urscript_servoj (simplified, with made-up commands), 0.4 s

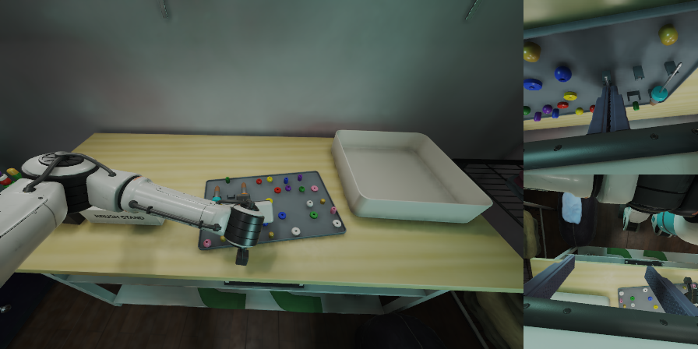R joints 157 70 -98 129 -34 115 -109, 201 -280 355, 0 0 -100, 0 100 0, 128. L joints 76 24 -105 115 26 -93 111, 504 99 24, 69 16 -71, -22 97 0, 2. Torso joints 333. Base. Camera 152 9 506, 71 8 -70, 11 -99 0
right: servoj([2.7359, 1.2229, -1.7107, 2.2468, -0.6009, 2.0103, -1.9099])
right: rq_move(0)
left: servoj([1.3198, 0.4211, -1.8294, 1.9999, 0.4615, -1.6209, 1.9444])
left: rq_move(251)
set_torso([0.333])
set_base([0.000, 0.000, 0.0000])

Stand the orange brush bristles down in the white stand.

left: servoj([1.3570, 0.4421, -1.7923, 2.0419, 0.5141, -1.6475, 1.9007])
left: rq_move(255)
set_base([0.000, 0.000, 0.0001])
